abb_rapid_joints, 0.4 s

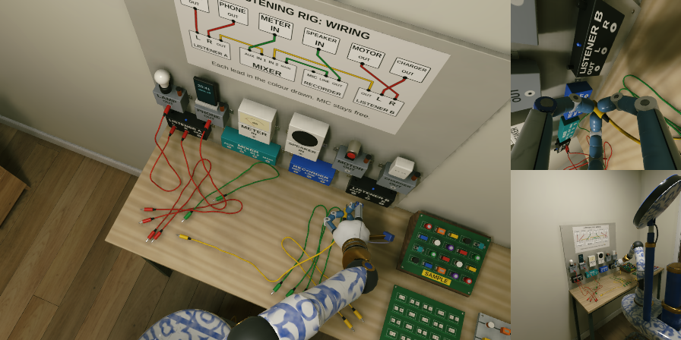R joints 37 24 0 104 72 42 94, 606 -208 166, 75 24 -62, -66 16 -73, 9, tips 0 -11 131, 11 5 132, -12 7 131. Torso joints 461. Base. Camera 199 -92 1282, 35 13 -93, 38 -92 1
MoveAbsJ [36.6,24.1,-0.3,104.1,72.1,42.3,93.5], vmax, fine, tool0;
g_MoveTo 8.7;
Set_thumb [0.0,-11.2,131.2];
Set_index [10.9,5.3,131.6];
Set_middle [-11.8,7.0,131.0];
Set_torso [460.8];
Set_base [0.0,0.0,0.0];

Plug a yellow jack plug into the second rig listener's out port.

MoveAbsJ [33.2,32.7,-0.5,97.4,71.7,36.1,96.2], vmax, fine, tool0;
g_MoveTo 0.0;
Set_thumb [0.0,-10.2,130.9];
Set_index [-4.8,4.3,121.0];
Set_middle [4.7,2.1,117.2];
Set_base [0.0,-0.1,0.0];
